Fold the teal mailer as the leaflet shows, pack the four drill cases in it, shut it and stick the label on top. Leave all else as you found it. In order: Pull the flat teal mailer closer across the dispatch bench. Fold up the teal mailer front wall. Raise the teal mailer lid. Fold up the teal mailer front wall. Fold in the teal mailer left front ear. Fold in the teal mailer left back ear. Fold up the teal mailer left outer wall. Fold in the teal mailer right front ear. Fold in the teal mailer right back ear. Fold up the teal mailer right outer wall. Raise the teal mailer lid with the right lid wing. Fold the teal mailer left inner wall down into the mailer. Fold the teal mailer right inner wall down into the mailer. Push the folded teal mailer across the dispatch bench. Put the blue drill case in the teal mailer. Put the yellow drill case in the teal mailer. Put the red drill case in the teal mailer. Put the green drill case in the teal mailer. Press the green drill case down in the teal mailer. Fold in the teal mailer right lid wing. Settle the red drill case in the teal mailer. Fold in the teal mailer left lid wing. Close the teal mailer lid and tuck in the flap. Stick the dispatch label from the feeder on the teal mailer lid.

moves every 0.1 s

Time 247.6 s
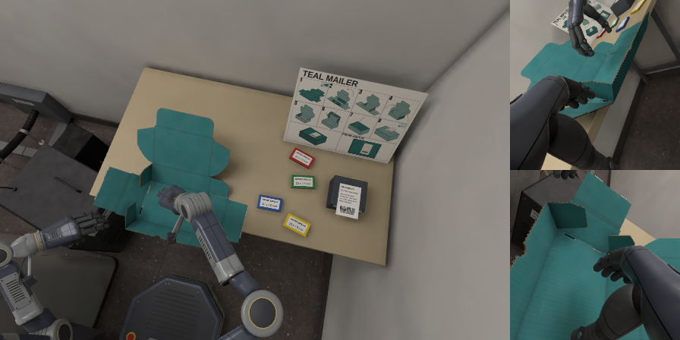C571 R436733295500600499411500546086t515497624i521597626m504597625r487598621l473597606e506674224 L366737279532592522416538461096t515509624i521397625m504398625r488397622l472398604e346740199

R528486457497509500500e529486458 L540473522503512499500t500494502i500504501m500501501l500501501
R528490456497509500500t500497500i500503500m500503500r500502500l500503498e526485455 L542476521502514502500t500497500i500503500m500503500r500502500l500499500
R528496455498510500500r500502500 L543483520500515504500t500492502i500503501m500502500r500502500l500502501
R528503454498510499500t500498500i500502500m500502500r500503500 L542489517498515507500t500501499i500500499r500503500
R526509454497509499500l499502500 L541494513497514510500t500497500i500502500m500501500r500502500l500502501
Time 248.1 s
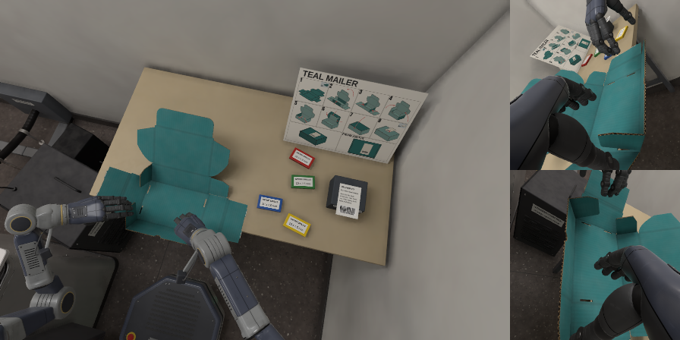C571 R452729270500600496421502561094t515492624i521602625m503601625r487602621l473600604e520668196 L390726290531594513407533486087t515502626i521401626m504400626r488400621l472402606e345736226

R525514455497508500500t500498500i500502500m501503500r500502500l499502499e509500448 L540499511497512512500t500486501i500508501m500504500r500502500
R524518456498509500500e504500448 L539503510497511513500t500501499i501496498
R524521457498509500500t500498499i500502499m500503499r500503500l500501500e500503446 L538506510496510514500t500504499r500502500l499500500
R523523457498509500500m500502500r500502500l501500500e495505447 L536514510496507514500l499500500
R522524458498509499500t501498500i500504499m500502500r500503500l501501500e491505448 L532523510498505512500t500503499l500499500
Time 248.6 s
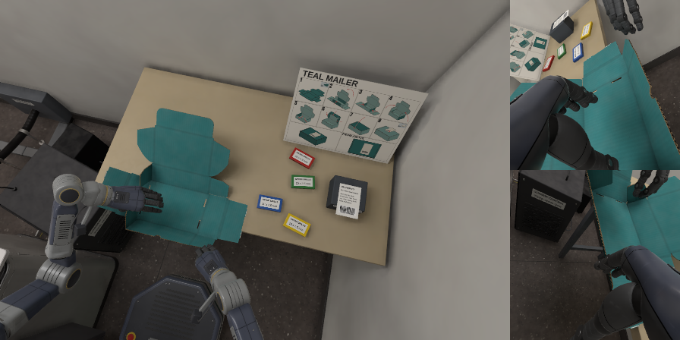C571 R466739246499600492433505574096t515489623i521601626m504605625r487605621l472602603e521669165 L411730296507600501400507504082t515501625i521405627m504404626r488403621l472404607e353725245

R522524458497509499500l500502499e487505450 L520532511499503507500i500496498
R520522461498508500500t500499500m500501500e484503455 L508539511500501503500t500498500i500494498
R511512476499505500500i500503499 L501542509t501489501i500497499m500503499
R503503492 L500540508t500501500i500494498m500500499
L499533506i500496498m500499500
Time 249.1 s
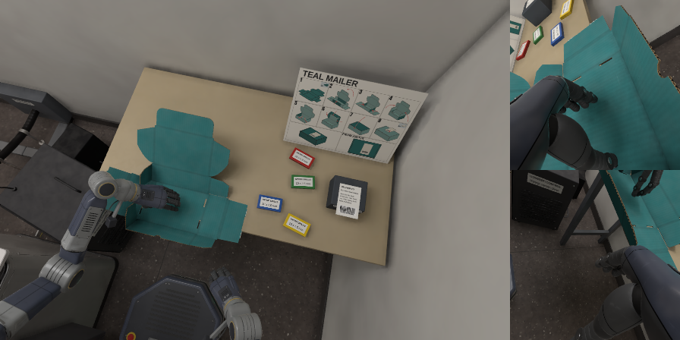C571 R474748230498600490442507581096t515488623i521605624m504606625r487607621l472604602e515671146 L417750301499600500400499507077t515497625i521405627m504405625r488403621l472403606e356724246

L499523502i500496498
L499511500
hold
hold
R499500501 Lt501497501i500492498m500500501l500498499
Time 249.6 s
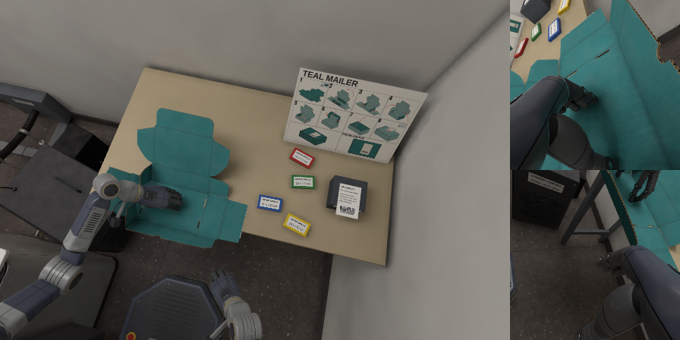C571 R474748230498599490442507581096t515488623i521606624m504606625r487607621l472604602e515671147 L418754302501600501400501507082t515502624i521406627m504405625r488404621l472403606e355725245

L497510499t501490501i500496499m500501501
Lt501483501i499500500m499503501
R498499501 Lt501478501i500506502m499505501l500499499
Lt501480501i500505501m499505501l500498499
R499500501 Lt501483501i500503501l500497498
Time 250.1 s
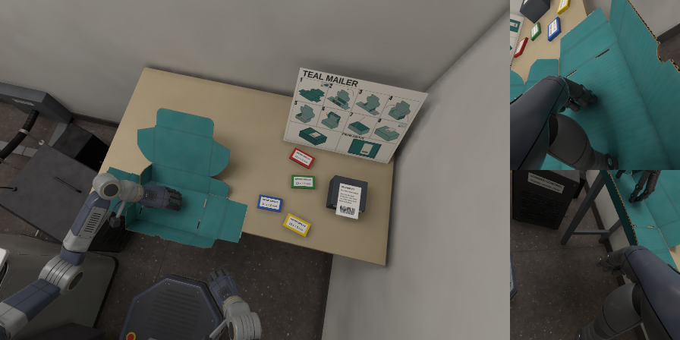C571 R474748230498599490442507581096t515488623i521606624m504606625r487607621l472604602e515671147 L418754302500600501400500507079t515498625i521404627m505404625r488404621l472400604e355725245

Lt500487500i500501500m499504500l500496498
Lt500489500
Lt500491500i500499500
Rt505503501i500502499 Lt500492501i500501500m500503501
Rt534524502i502512494m500508499r500503499 Lm500502501
Rt557554489i503523488m500522495r499512495l498504497
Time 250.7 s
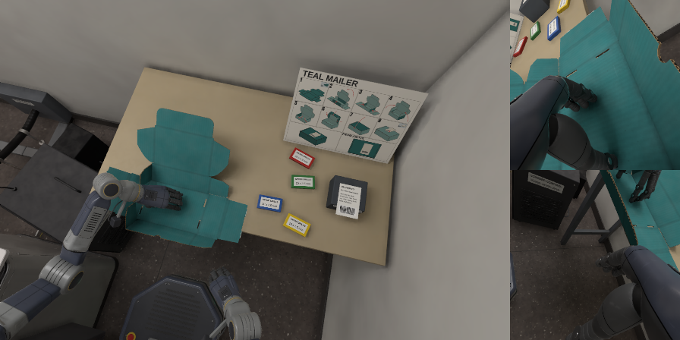C571 R474748230498599490442507581096t527495625i521608623m504609625r487608621l472604602e515671147 L418754302500600501400500507078t515497625i521404627m504406625r488404621l472396602e355725245

Rt551579468i505534476m500535486r497526487l494510493
Rt512586454i504528477m500531484r496529482l490517485
Rt483563463m500518487r497523482l490516484
Ri501506493m500510491l494508491
Rt488510495i501503496m500507493
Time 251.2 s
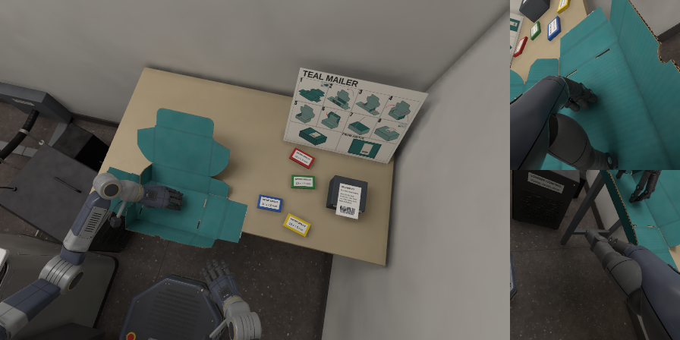C571 R474748230498599490442507581030t562600576i526641600m504649606r483644599l461621588e515671147 L418754302500600501400500507078t515497625i521404627m504406625r488404621l472396602e355725245

Rt494503499l499502497
R496503510t497502499 Lt500494500i500500501
R491508526 Lt500495500i500499500m500501501
R492506536 Lt500496500
R499498538t501500500
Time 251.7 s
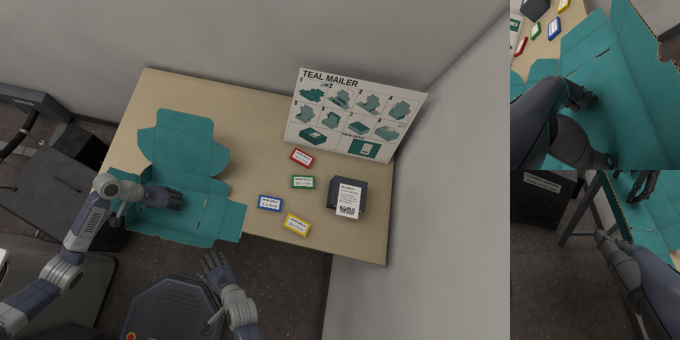C571 R472750240498599489442507581028t556604574i526641601m504653602r483645598l461621588e519674158 L418754303500600501400500507077t515498625i521405627m504406625r488404621l472396602e355725245

R501491536e507500535
R497487533r499500499e506495533 Lt500496500i500497499
R490487532500498500500t499500500e504496536 Lt500497500i500496499m499500500
R482489531500494500500r499501499 Lt500498501m499499501
R476495527500491499500t499500500 Lt500499501i500495499
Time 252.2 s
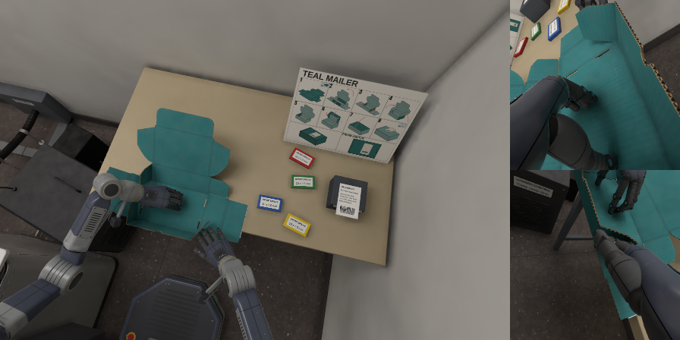C571 R470745256498599489440508579028t556604574i526641601m504652604r482644597l460621588e521674179 L418754302500600501400500507078t515498625i521405627m504406625r488404621l472396602e355725245

R470502520499489498500m501502497 Lt500501500
R468506510498490497500i501504495e495501537 Lt500498500i500498499
R471507499498495498500i502504494e496497525 Lt500492500i500502500m500500501
R481506494499498498500i502504494 Lt500491501i500503501
Ri502504494 Lt500494501i500501501
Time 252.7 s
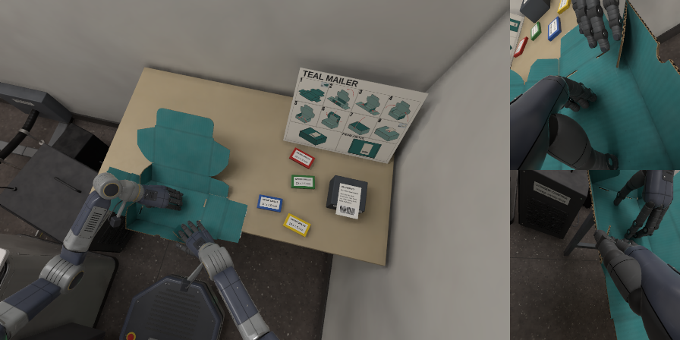C571 R455747263503599486429512570029t556604574i525641600m505653601r482645597l460621588e519673195 L418754303500600501400500507079t515498625i521402626m505406625r488404621l472396602e355725245

R498501499i502503494m500500501 Lt500497501i500499500m499500501
Ri502503494 Lt500498500
R499500500i502503494 Lt500493500i500501500m499501500
R504498500500501501500i502502494 Lt500487500i500504501m500502501
R521493501502504502500i502502494 Lt500488501
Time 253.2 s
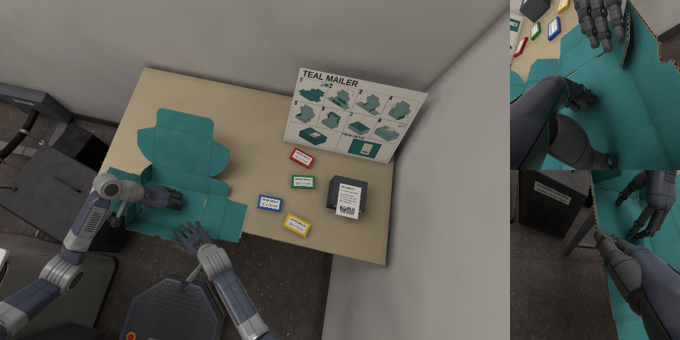C571 R455747262503599486430512570031t556604574i527645596m505654602r482645597l460621588e520674194 L418754303500600501400500507078t515498625i521403627m505406625r488404621l472396602e355725245

R538490500503507503500i502501495 Lt500492501i500502501m500502501
R543496497504509504500i500501499e504504459 Lt500496501i500499500m499501501
R540503500504508504500i499502500 Lt500495500i500500499
R534509518505504504500i498498505 Lt500491500i500501500m499502500
R529512536506500505500i499498504 Lt500488500i500503500
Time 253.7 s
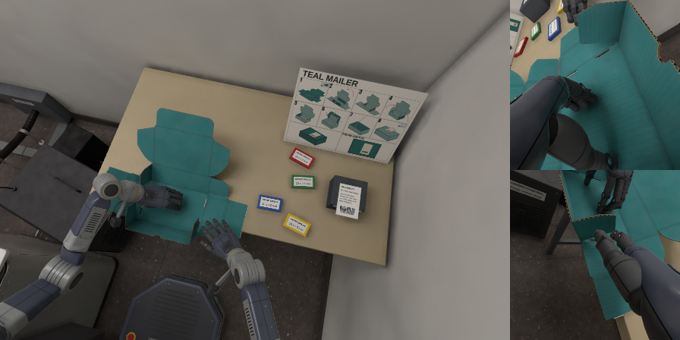C571 R476747265495600494439501579031t556604574i527646593m505653602r482645597l460621588e520679178 L418754302500600501400500507078t515498625i521403627m504406625r488404621l472396602e355725245

R526514543506497506500i499497504e491531522 Lt500492501i500501501
R527514544507497506500e489528527 Lt500495500i500499500m500501501
R528513544507498506500i500499501e487524531 Lt500498500i500498500m500500501
R527513542507498505500e485521535 Lt500499500
R525513541507498505500e483515540 Lt500501500i500497499
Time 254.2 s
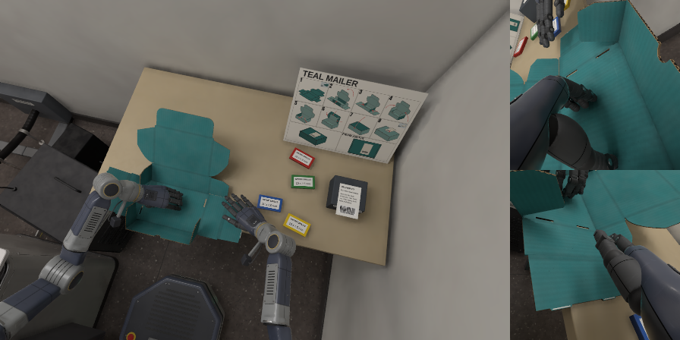C571 R491754290482598506436484575030t556604574i527643597m505653602r482645597l460621587e514694194 L418754303500600501400500507079t515498625i521403627m504406624r488404621l472396602e355725245

R522513541506499504500e481508546 Lm500499501
R513511540504500502500 Lt500502500i500497499
R504508538 Li500495499
R496505530500500499500
R485499512499500498500
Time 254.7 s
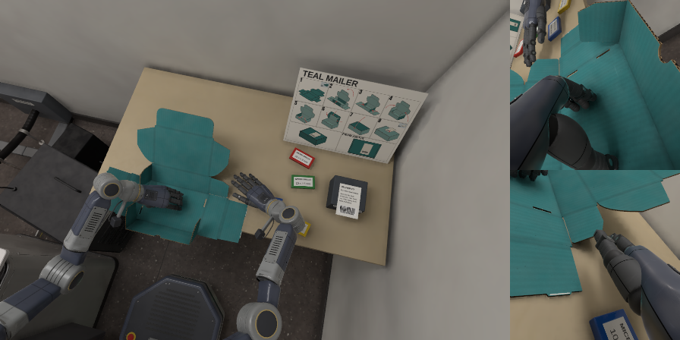C571 R496759310477597511435476573030t556604574i527643597m505653602r482645597l460621587e502695219 L418754303500600501400500507080t516499625i521400626m505407625r488404621l472396602e355725245

R481492492498500496500
R488484475496501495500e525492466 Lt499502500
R493479467495501494500e527484465 Lm499498501
R489479467493500494500e522480471
R479480471492499493500e517476480
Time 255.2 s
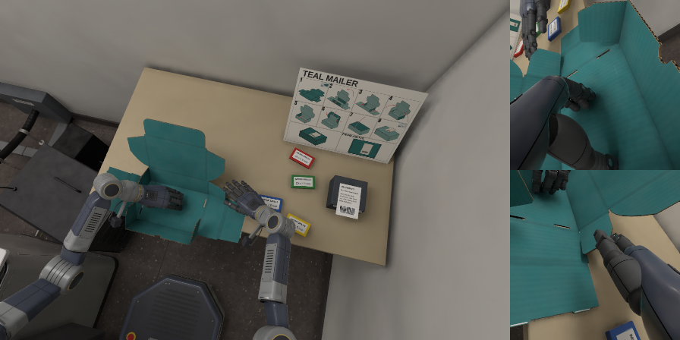C571 R489751298486599503435488575030t556604574i525644596m505653602r482645597l460622587e513690204 L418754302500600501400500507081t515499625i521399626m504407625r488404621l472396602e355725245

R470481476492499492500i502499501e512473491 Lt500501500
R463485483492499492500i503500501l500500499e506473504
R458490490492499492500e500472517 Li500501500
R456496498494500490500e494471528 Lt500501500
R458503507498500487500i502497502l500500499
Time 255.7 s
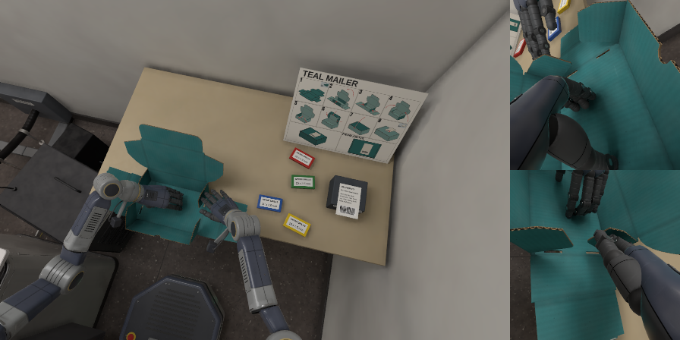C571 R471744290503599490435510575030t556604574i527643597m504653603r482645597l461620589e515674207 L418754302500600501400500507081t515499625i521400626m504407625r488404621l472396602e355725245

R464509513501500486500i500500499m500501498 Li500499500
R474513518503500489500i499501498l499503497
R484512517504500494500l499504495 Lt500502500
R493507509m501500500l499504495 Lt500501500i500501500
R499502502501500499500 Lt500496500i500503501m500499501
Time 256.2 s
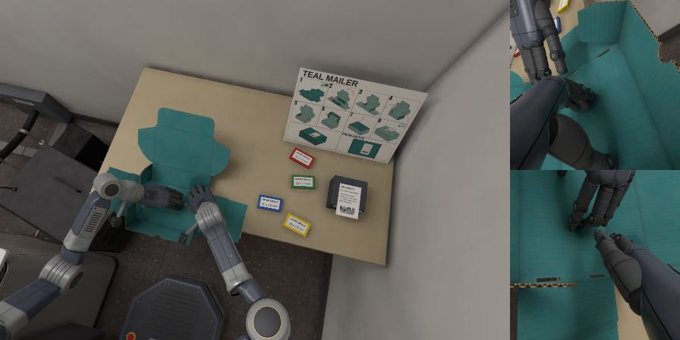C571 R459750297519598493437518576030t556604574i527643597m504654601r482645597l460621588e508669221 L418754303500600501400500507081t515499625i521399626m505407625r488404621l472396602e355725245

Lt500495500i500503501m499500501
Lt500497501m499499501
R501499499499500501500 Lt500499500i500501500
R511491489497500506500e510501485 Li500499500
R524483480495500511500m499499501e519503469 Lt500496500i500501500m500500501
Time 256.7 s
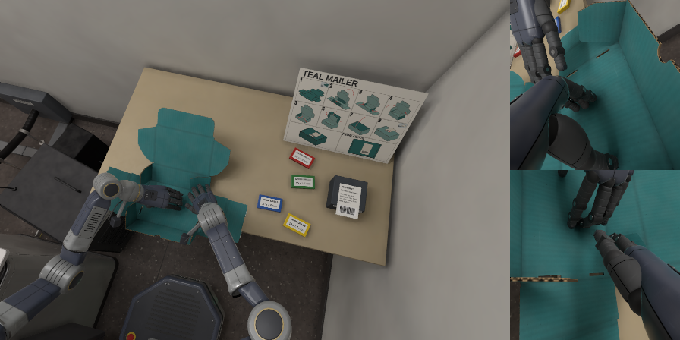C571 R461748295516598492436517575030t556604574i527643597m505654601r482645597l460621588e510669218 L418754303500600501400500507079t515498625i521402627m504406625r488404621l472396602e355725245

R538485483498500514500e520517460 Lt500495501
R547493489501499515500e515528460 Lt500497501i500499500
R549500486503499511500e511524462 Lt500499500i500497499m500499500
R545505477503500506500e509517461 Lt500497500i500498499m500499500
R536507467503501503500m500501500e508513455 Lt500493501i500501500m499500501
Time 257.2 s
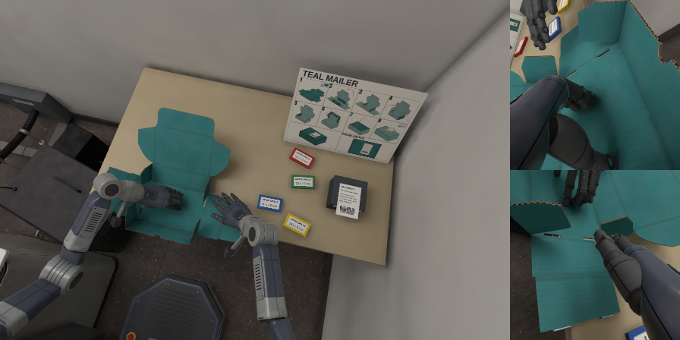C571 R485745285495600494434501575030t556604574i527643597m504653602r482645597l460621588e518680196 L418754303500600501400500507079t515499625i521404627m505407624r488404621l472396602e355725245

R526508459504501502500e505514451 Lt500494501i500499500
R506512454505502502500e500517445 Lt500497500i500497499m499499501
R485516454507503503500m500501499e494519441 Lt500495501i500498500m500500501
R473517455509504504500m500501498e487521440 Lt500492501i500501500
R471516456509504504500e480522440 Lt500494501i501500500
